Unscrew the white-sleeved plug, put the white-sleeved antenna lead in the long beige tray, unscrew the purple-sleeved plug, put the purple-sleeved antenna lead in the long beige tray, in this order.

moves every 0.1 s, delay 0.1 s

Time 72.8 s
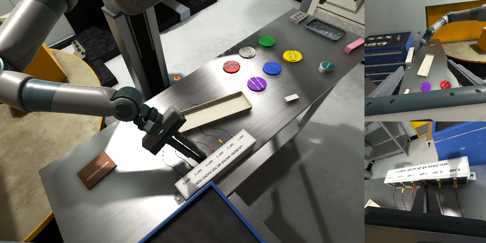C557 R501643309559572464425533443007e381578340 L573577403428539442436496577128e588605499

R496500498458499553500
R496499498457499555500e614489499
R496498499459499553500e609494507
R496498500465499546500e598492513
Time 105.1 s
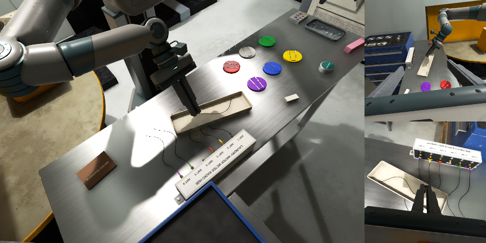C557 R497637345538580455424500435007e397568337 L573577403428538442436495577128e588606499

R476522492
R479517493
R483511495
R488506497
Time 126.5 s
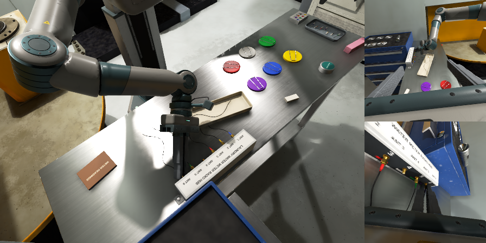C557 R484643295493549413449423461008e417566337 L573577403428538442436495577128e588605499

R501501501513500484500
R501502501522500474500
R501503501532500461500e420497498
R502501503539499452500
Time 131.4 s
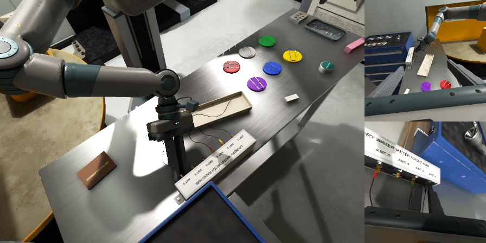C557 R485644296519573434425468442015e387567338 L573577403428538442436495577128e589606499

R503493504538500451500e422517519
R502492502531500460500
R502492501524500468500
R502494500520500472500
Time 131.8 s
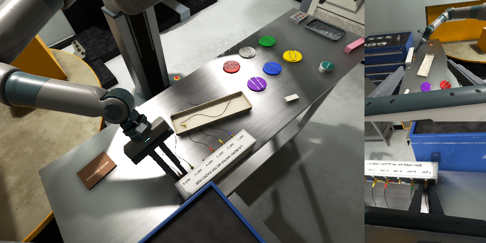C557 R486644297556574464424530442015e367571343 L573577403428539442436496577128e588605499

R501495501519500474500
R501496500517500476500e486519507
R500496500516501478500e487527508
R501496499515501479500e490537509
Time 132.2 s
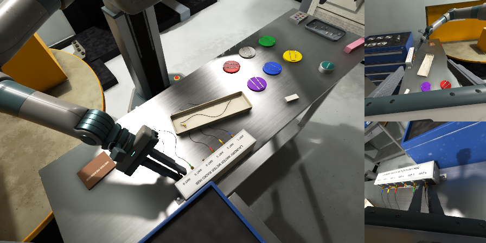C557 R486643297575562478437559451015e361575346 L573577403428539442436495577128e588605499

R500496500514501482500
R500496500511500486500
R500496501507500490485
R500497502503500495500
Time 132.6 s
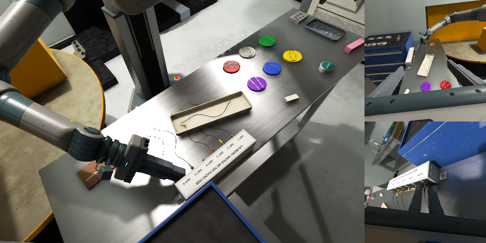C557 R486643297585551485447575460015e359583348 L573577403428539442436495577128e588605499

R500499502499500500500
R499500502494500506500
R499500502490500512500
R499500502487500516500
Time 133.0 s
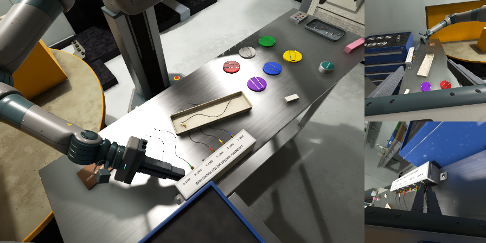C557 R486642297585550484448575460008e359582348 L573577403428539442436495577128e588605499

R499501502486499518500e515467489
R499500502486499518500
R499501502485499520500
R498501502480499525500
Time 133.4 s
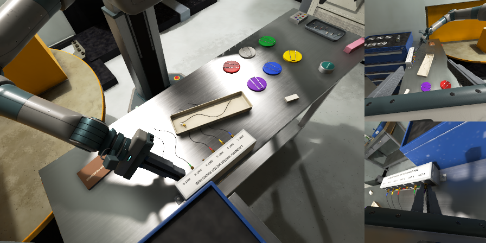C557 R486643297574563476435558450008e362573345 L573577403428539442436495577128e588605499

R498502501476500530500
R498501501472500535500e541490486
R497502500467500541500e562485482
R496500499462499548500
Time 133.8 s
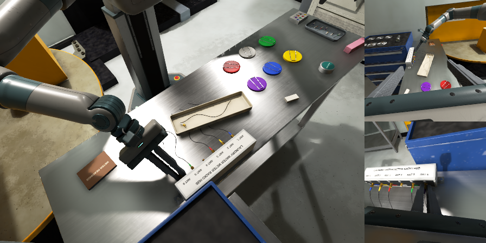C557 R486643296555574461423527441008e368571343 L573577403428539442436495577128e588605499

R496499499459499552500e599488484
R496498499458499553500e607492490
R496497500463499548500
R497497501469499540500
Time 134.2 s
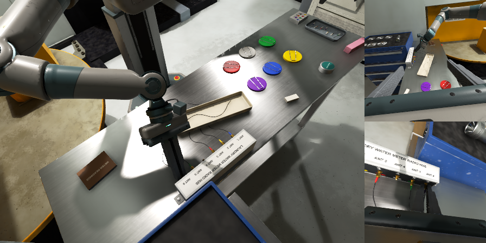C557 R485643296511567427430453447007e402567336 L573577403428538442436496577128e588605499

R497497502479499527500
hold
hold
hold
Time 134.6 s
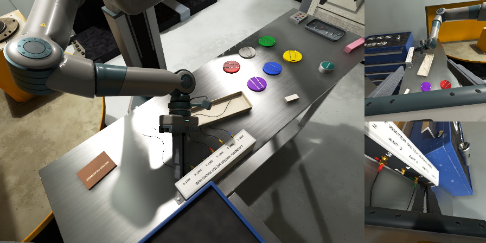C557 R484643295494550414448425460007e415568337 L573577403428538442436495577128e588605499

hold
R498498503500501501500
hold
hold
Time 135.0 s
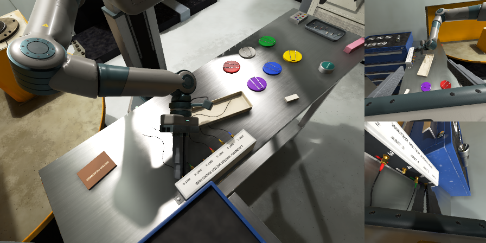C557 R484643295493549413449424461007e416568337 L573577403428538442436495577128e588605499

R499499502502500498510
R500499502505500494508
R500500502513500484500
R501501501522500474500
